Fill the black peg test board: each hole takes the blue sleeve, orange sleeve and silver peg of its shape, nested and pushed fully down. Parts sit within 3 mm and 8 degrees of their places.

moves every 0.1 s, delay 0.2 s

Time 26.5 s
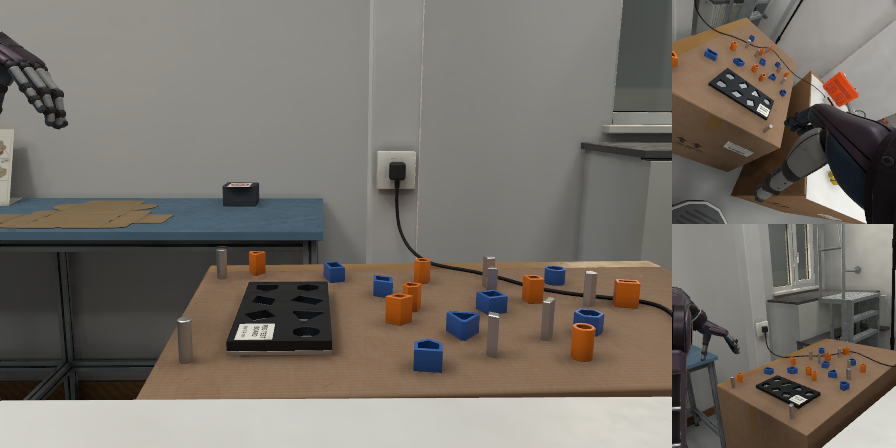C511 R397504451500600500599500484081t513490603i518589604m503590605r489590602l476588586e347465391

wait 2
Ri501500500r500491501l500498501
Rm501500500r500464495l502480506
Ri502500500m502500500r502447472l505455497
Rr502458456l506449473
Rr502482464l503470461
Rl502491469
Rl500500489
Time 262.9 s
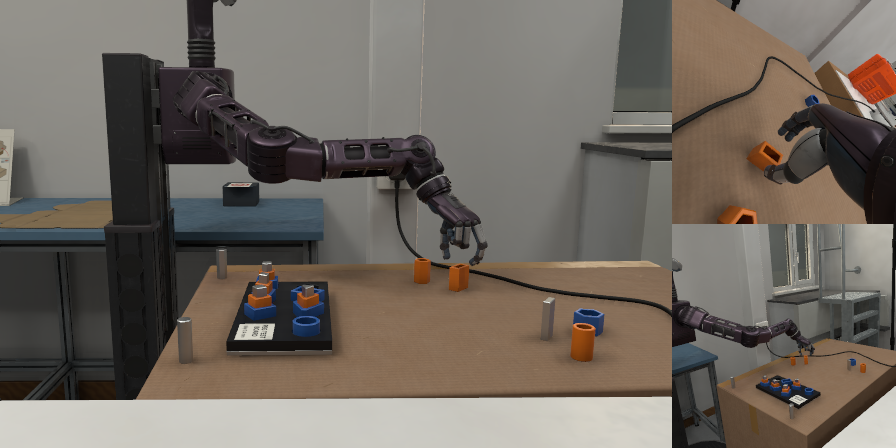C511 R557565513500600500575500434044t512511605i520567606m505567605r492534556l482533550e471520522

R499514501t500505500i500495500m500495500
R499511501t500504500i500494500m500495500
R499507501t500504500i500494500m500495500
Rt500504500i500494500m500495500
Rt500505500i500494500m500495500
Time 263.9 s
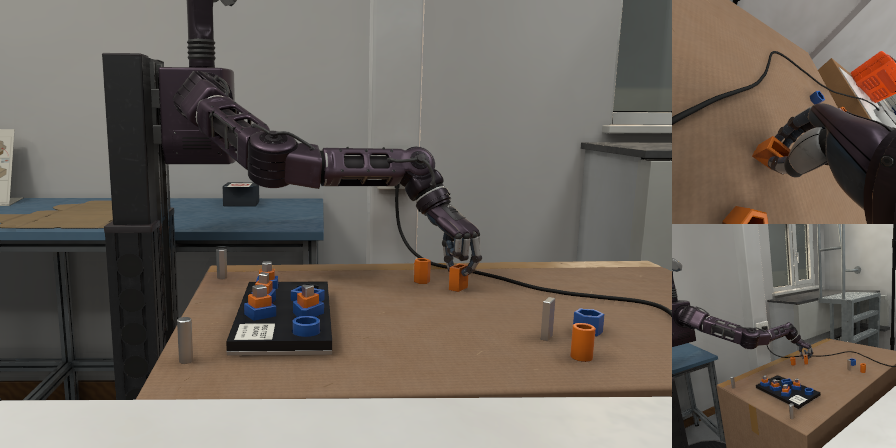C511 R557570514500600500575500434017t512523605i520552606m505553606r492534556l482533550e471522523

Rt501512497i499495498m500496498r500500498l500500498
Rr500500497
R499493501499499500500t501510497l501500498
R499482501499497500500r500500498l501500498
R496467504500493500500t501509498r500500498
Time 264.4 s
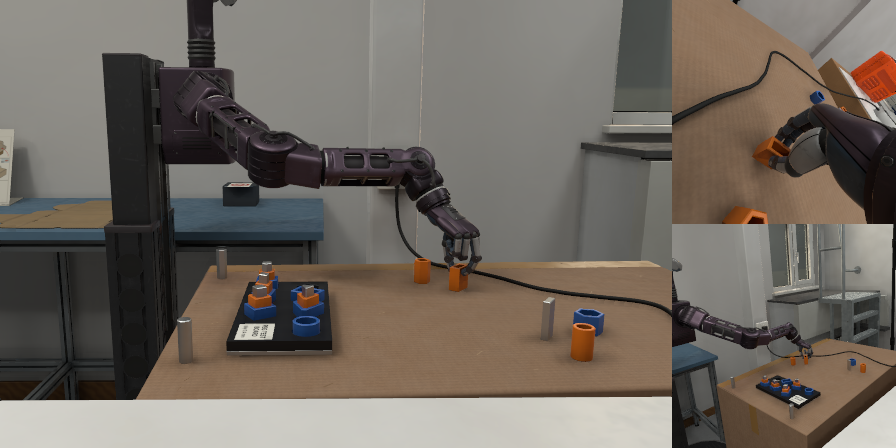C511 R557570514500600500575500434016t512524605i521551606m506552605r492534553l482533548e471522523

R490455511500487500500r500500498l500500498
R480453521500482500500r499500498l500500498e479477478
R470461532500480500500m499497499r499500498
R462474539500480500500t502509498r500501498l500501498
R460488541501481500500
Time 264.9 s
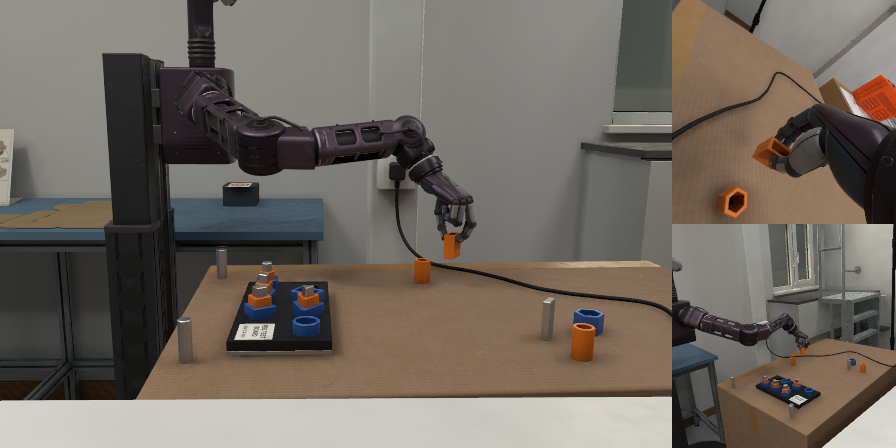C511 R553554518500600499585499448016t512523605i521551606m506552605r492533550l482533545e467516518

R465496537501483501500
R474499529501487501500
R483500519500492501500r499501499
hold
R497500504
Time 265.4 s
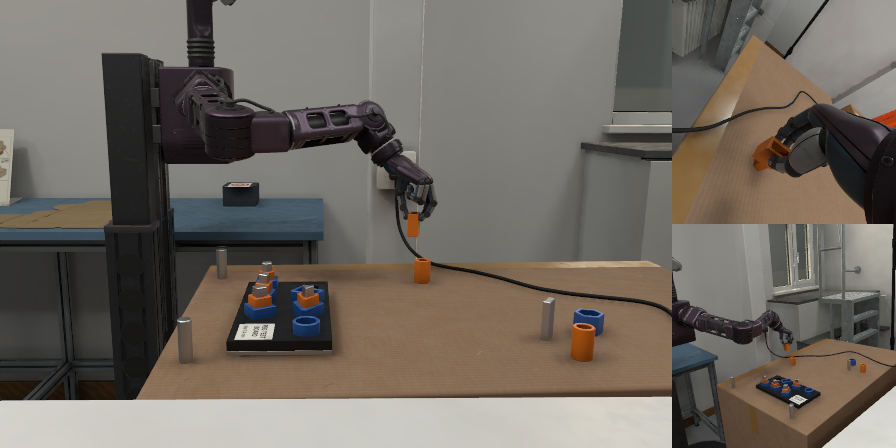C511 R538549534501600499596499472016t513523605i521551606m505552605r492534549l482534544e455509510

R500500502501499501500
R500500501
hold
hold
B499500500
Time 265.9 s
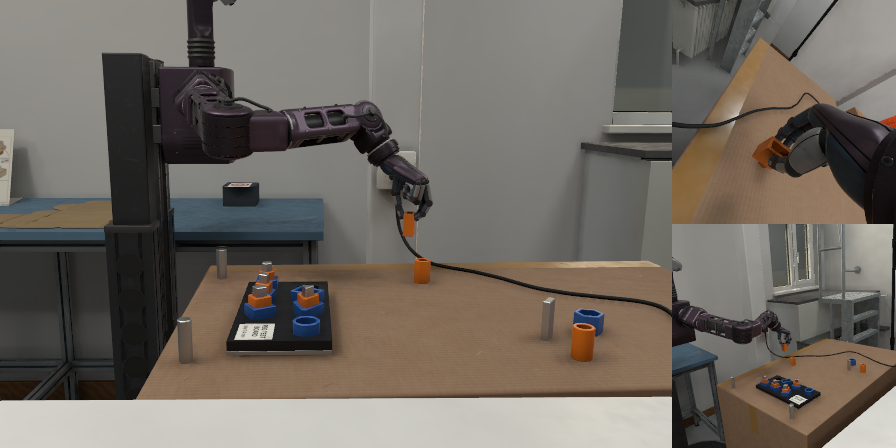C511 R536549535500600500597500474016t513523605i521551606m505552605r491535548l482534544e454509510

B490498500
B475496500
B461493499
B455492499
B458492499
B471495500
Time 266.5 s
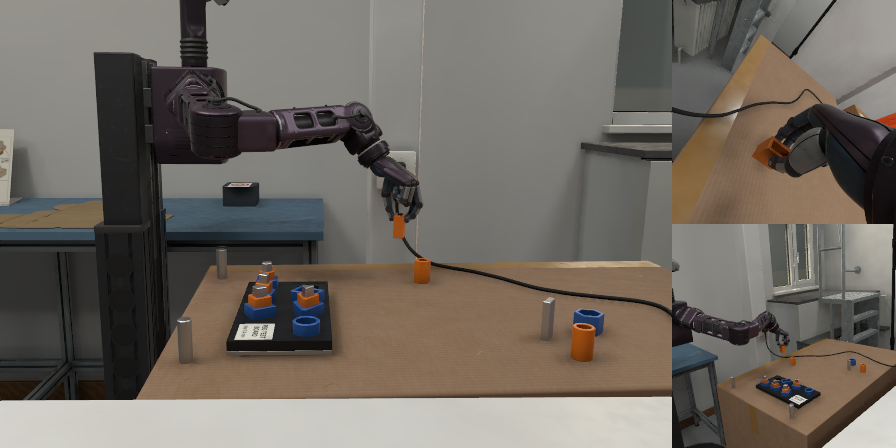C511 R529550533499600500597501474016t513523605i521551606m505552605r491535548l482534544e445508507

B488497500
Rt500508498 B497496503
R505502503 B496491507
B491485512
B486479517
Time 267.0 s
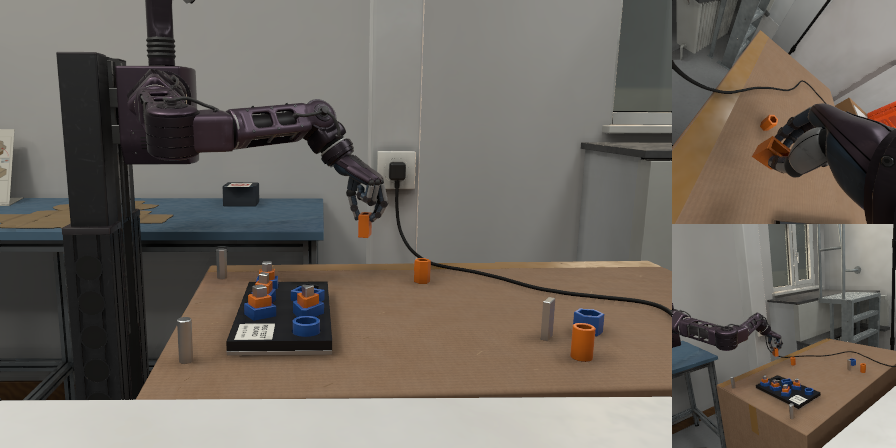C511 R515549530500600500597500474016t513523605i521551606m505552605r491535548l482534544e433509504

B483474522
B480469526
B478464529
B475459533
B471454537
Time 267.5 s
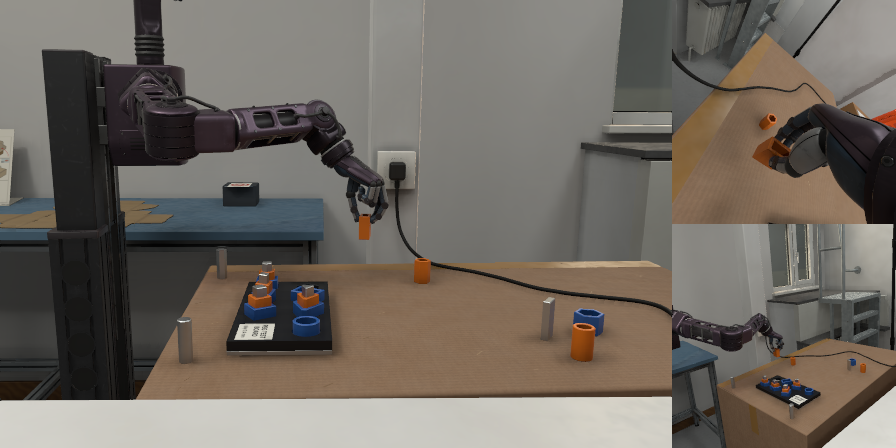C511 R514549527500600500598500481016t512523605i521551606m505553605r491535548l482534544e434509496

B469451539
B467447542
B466444546
B464441548
B463438550
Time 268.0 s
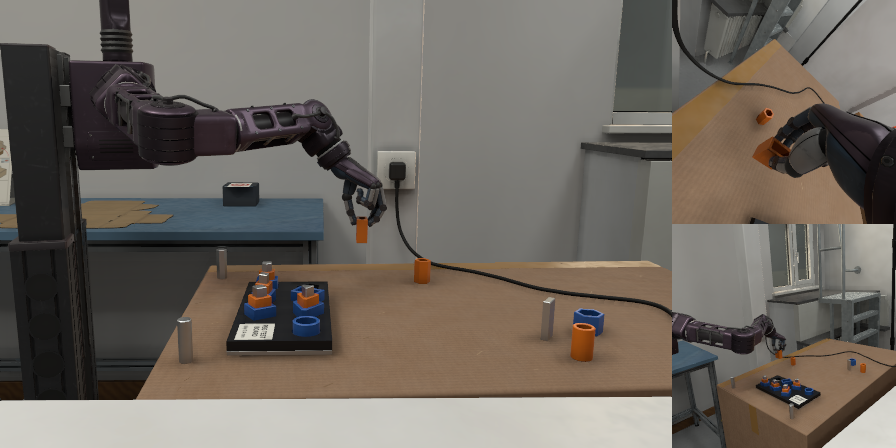C511 R512549520500600500600500494016t512523605i521551606m505553605r491535548l482534544e437509478

Rt502508498i498494498 B461435552
B461435552
B460433553
B460433553
B460433554
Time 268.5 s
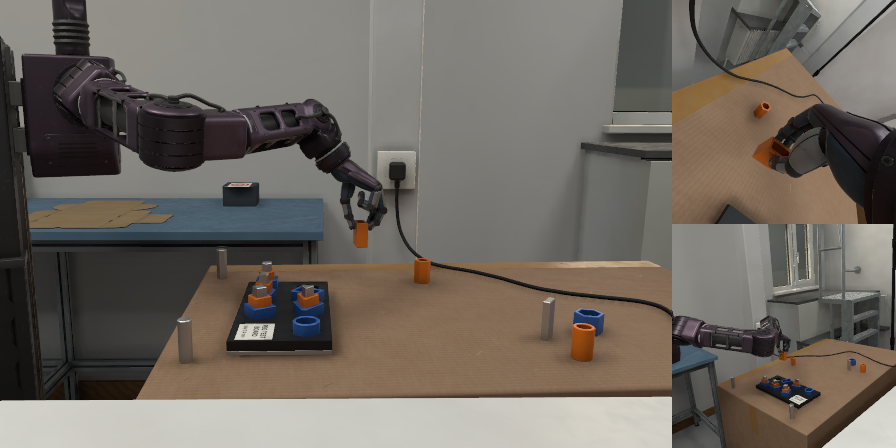C511 R512549510500600500599500512016t512523605i520551606m505552605r491535548l482534544e444509456

B460434553
B461435553
B462437551
B463438550
B465442546
